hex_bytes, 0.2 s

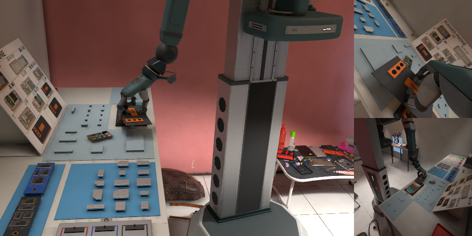R -135 475 1181, -4 100 4, -93 -3 -36, 8, tips 18 30 107, 18 62 108, 7 45 63. Base. Camera 527, 1 38 93, 100 -3 0

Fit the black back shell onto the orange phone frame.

5D97918248207E9909FFF800800800800800800800800800800800800
